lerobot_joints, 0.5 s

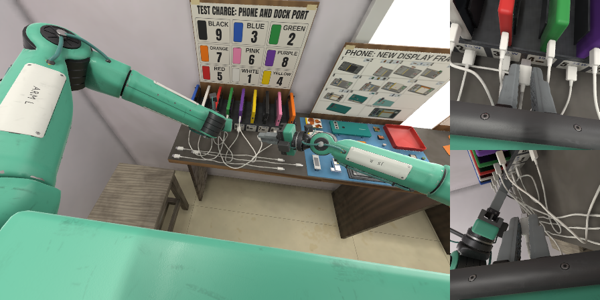R joints 61 50 -87 107 -76 14 -130, 588 -71 106, 35 85 -40, -16 -36 -92, 11. L joints 97 23 -129 104 -147 58 -69, 667 104 74, 70 0 -71, -1 -100 -1, 15. Torso joints 650. Base. Camera 129 9 632, 58 8 -81, 14 -99 0
{"right_j1.pos": 61.1, "right_j2.pos": 50.1, "right_j3.pos": -86.6, "right_j4.pos": 106.6, "right_j5.pos": -75.8, "right_j6.pos": 13.9, "right_j7.pos": -130.2, "right_grip.pos": 10, "left_j1.pos": 97.4, "left_j2.pos": 23.2, "left_j3.pos": -128.9, "left_j4.pos": 104.3, "left_j5.pos": -146.8, "left_j6.pos": 58.1, "left_j7.pos": -69.1, "left_grip.pos": 13, "t1.pos": 650.2, "forward.pos": 0.0, "left.pos": 0.0, "turn_left.pos": 0.0}

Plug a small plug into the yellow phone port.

{"right_j1.pos": 60.0, "right_j2.pos": 43.4, "right_j3.pos": -96.3, "right_j4.pos": 104.8, "right_j5.pos": -66.8, "right_j6.pos": -27.3, "right_j7.pos": -139.2, "right_grip.pos": 0, "left_j1.pos": 92.3, "left_j2.pos": 19.1, "left_j3.pos": -128.5, "left_j4.pos": 98.6, "left_j5.pos": -149.0, "left_j6.pos": 57.9, "left_j7.pos": -67.4, "left_grip.pos": 0, "t1.pos": 649.1, "forward.pos": 0.2, "left.pos": 0.0, "turn_left.pos": 0.0}
